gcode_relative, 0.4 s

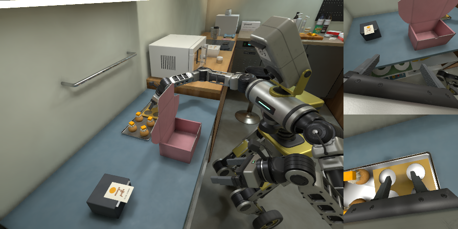R 568 -450 46, 43 -31 -85, -58 -81 1, 52. L 428 220 175, 55 -59 -59, -81 -54 -22, 110. Base. Camera 674 509 651, -20 -79 -58, -97 26 -2

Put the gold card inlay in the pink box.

T1 G91 G1 X6.0 Y-4.3 Z-20.4 A-0.1 B0.1 C-0.2 S44.0
